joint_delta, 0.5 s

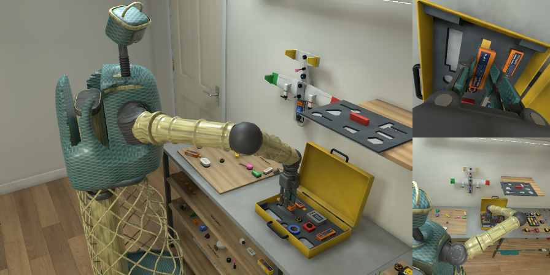R joints 107 47 44 101 -84 -56 -62, 733 -322 73, 0 0 -100, 95 32 0, 30. Torso joints 792. Base. Camera 80 -1703 1188, 17 87 -46, 98 -20 -2

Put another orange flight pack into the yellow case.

R481495497492489516504470 T498 B500500500
